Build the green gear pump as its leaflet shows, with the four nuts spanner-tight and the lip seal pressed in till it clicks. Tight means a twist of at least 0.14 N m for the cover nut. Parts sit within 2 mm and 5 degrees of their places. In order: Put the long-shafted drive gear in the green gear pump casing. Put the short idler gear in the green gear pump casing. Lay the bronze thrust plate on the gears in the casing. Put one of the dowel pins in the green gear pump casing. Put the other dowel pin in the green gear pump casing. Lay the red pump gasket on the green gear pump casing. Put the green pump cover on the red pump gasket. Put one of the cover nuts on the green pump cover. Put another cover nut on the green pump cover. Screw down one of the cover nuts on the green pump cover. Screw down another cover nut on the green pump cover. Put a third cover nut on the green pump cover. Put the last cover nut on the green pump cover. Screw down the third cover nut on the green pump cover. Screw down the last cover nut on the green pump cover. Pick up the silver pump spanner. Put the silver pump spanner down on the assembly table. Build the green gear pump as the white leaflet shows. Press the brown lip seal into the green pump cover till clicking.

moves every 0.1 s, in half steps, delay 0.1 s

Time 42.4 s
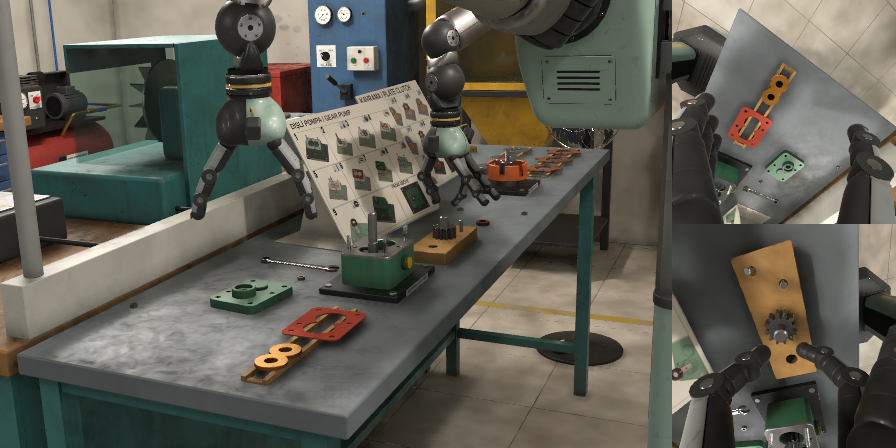C514 R553599684500600500581500441025t500477645i523600632m500520646r477599633e607493722 L473567536500600500400500493126t500576645i523426647m500426647r477426647e504482472

R500520503r500503497
R499546506r500503497e490536500
R501550504e490540500
R503536503
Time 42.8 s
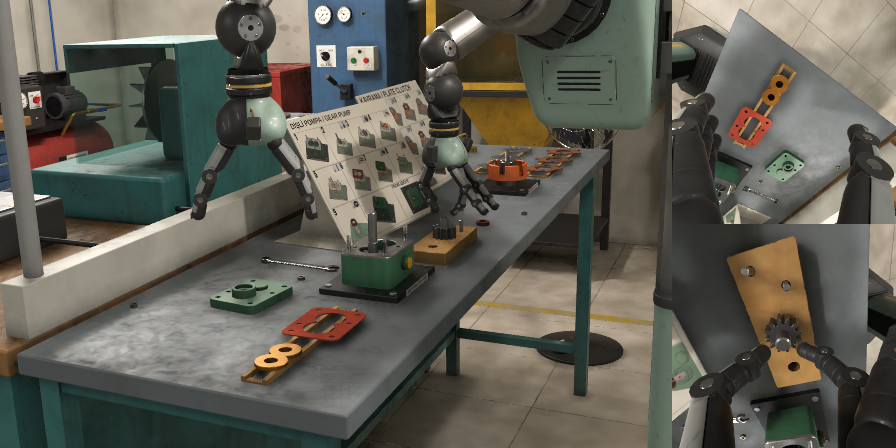C514 R553606685500600500581499441025t500477645i523600632m500521647r477600632e606497722 L473567536500600500400500493126t500576645i523426647m500426647r477426647e504482472

R502518499
Rr500504496
hold
R503498500
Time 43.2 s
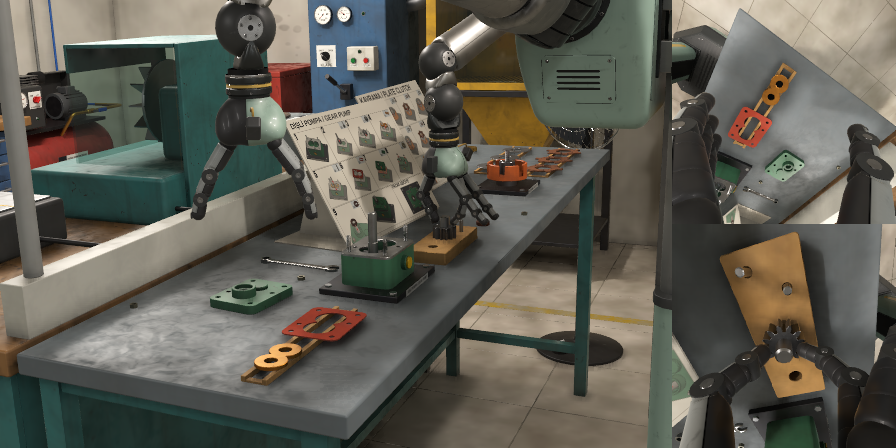C514 R552609685500600500581500441025t500477645i523600632m500521647r477600631e605500722 L473567536500600500400500493126t500576645i523426647m500426647r477426647e504482472

Ri500503497m500499500r500502498
Rt500504500m500496500
Rm500495500
Rt500504500m500495500r500503497
Rt500504500i500503497m500495500
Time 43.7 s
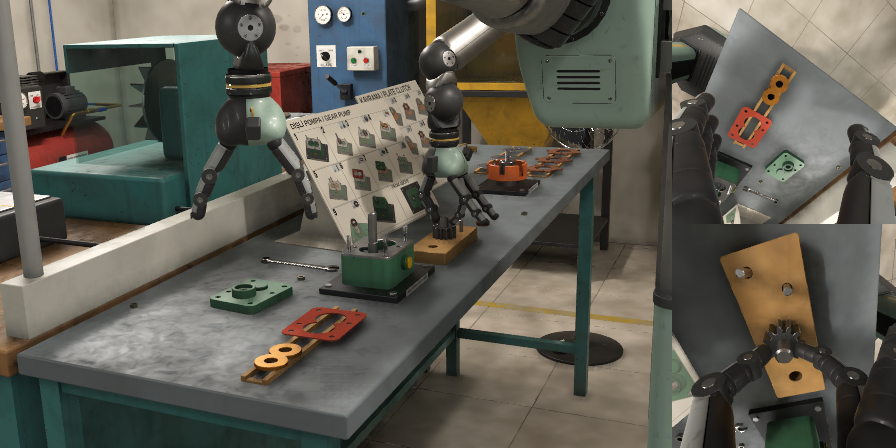C514 R553609685500600500581500441020t500480645i523600632m500518647r477599632e605500722 L473567536500600500400500493126t500576645i523426647m500426647r477426647e504482472

Rt500504500m500495500
Rt500504500m500500499
Rt500503499i500503497m500494498r500503497
Rt500507497i500500499m500486494r500501499
R502500499t500511495i500497502m500479491r500497502
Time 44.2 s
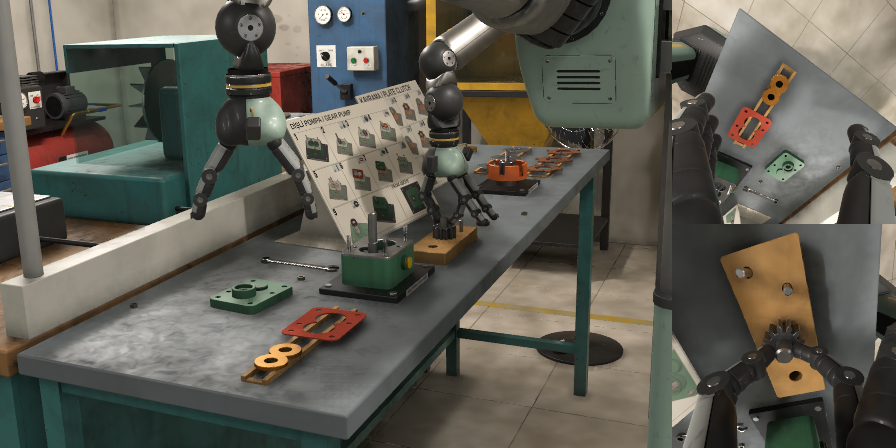C514 R553609685500600500581500441014t500483645i523599633m500515647r477598633e605500722 L473567536500600500400500493126t500576645i523426647m500426647r477426647e504482472

Ri500495504r500495504
Rt500511495i500496503r500495504
Ri500497502r500497502
Rr500498501
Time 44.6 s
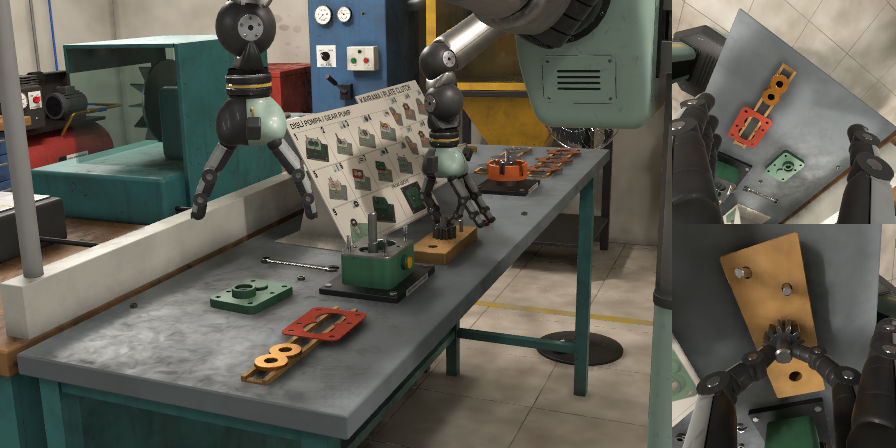C514 R553609685500600500581500441012t500484644i523591639m500514646r477592638e605500722 L473567536500600500400500493126t500576645i523426647m500426647r477426647e504482472

hold
Ri500501499r500497502
R502484499r500495503
R502464499
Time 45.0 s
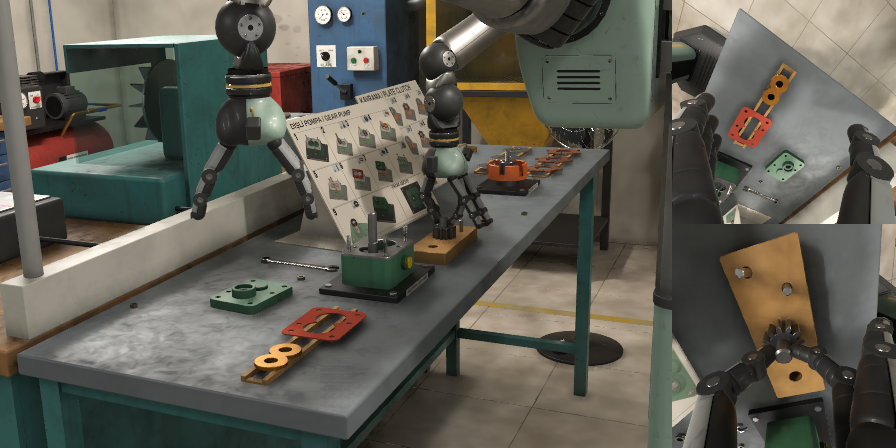C514 R553609685500600499581500441012t500484644i523586642m500514646r477589640e605500722 L473567536500600500400500493126t500576645i523426647m500426647r477426647e504482472

R502444499
R500430497r500497501
R483432473500496500500
R460446442500494500500r500497501
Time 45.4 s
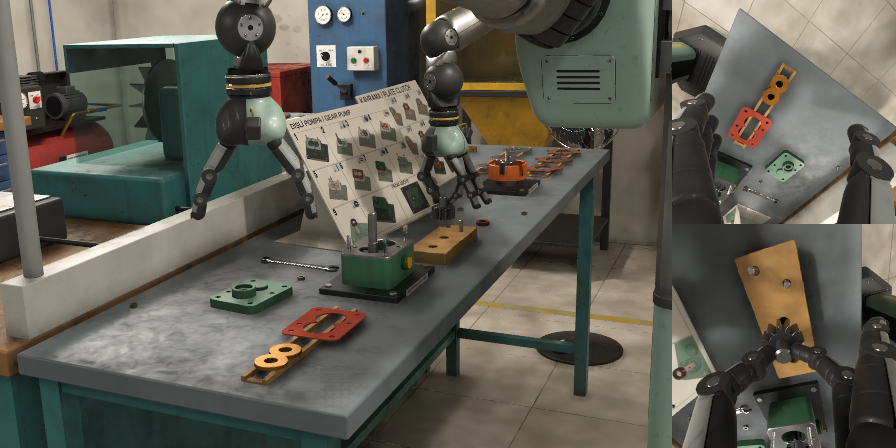C514 R552597684500600500581500442012t500484644i523584643m500514646r477583643e608496722 L473567536500600500400500493126t500576645i523426647m500426647r477426647e504482472

R445458423500494500500r500496502e402470474
R439462416500494500500e397468468
R442466416500492500500e399474461
R445464413500492500500e400458450
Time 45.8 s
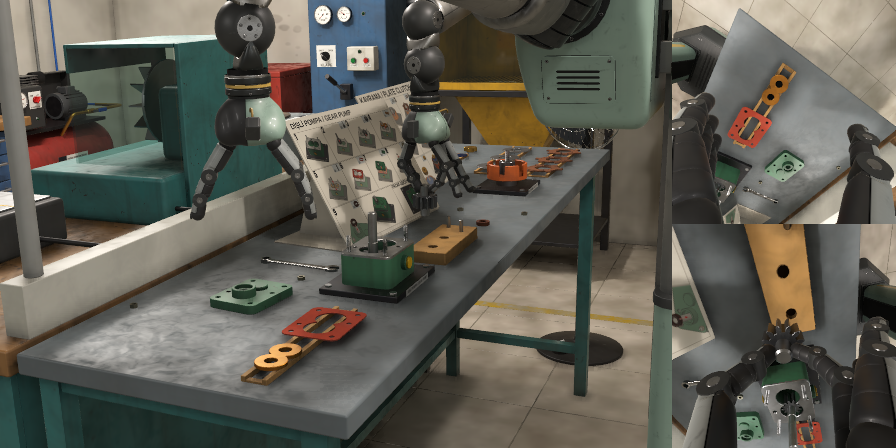C514 R540588668500600500584500446012t500484644i523584643m500514646r477579645e591489718 L472567536500600500400500493126t500576645i523426647m500426647r477426647e504482472

R447464416498492501500e409452442
R444464419498492501500e418464440
R443464417498494501500e421476438
R446470421500494500500e427486438
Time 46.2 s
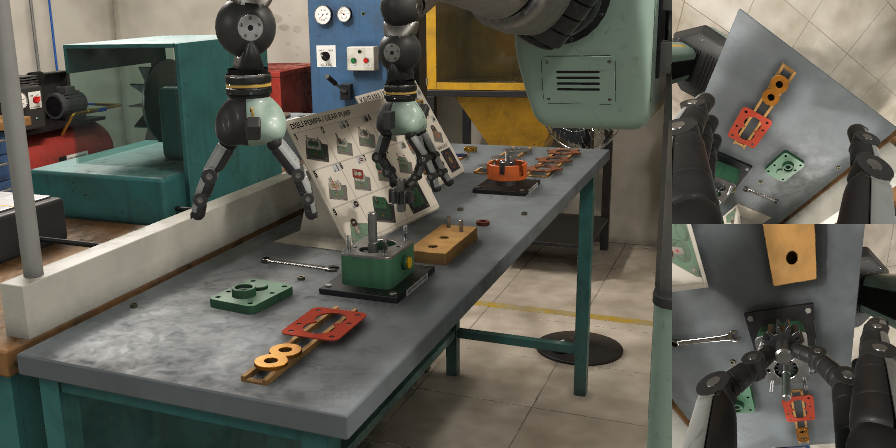C514 R529582651500600500587500450012t500484644i523584643m500514646r477579645e570481706 L473567536500600500400500493126t500576645i523426647m500426647r477426647e504482472

R458498439500494500500e442502451
R474530462e457518463
R492548484498498501500
R500552497
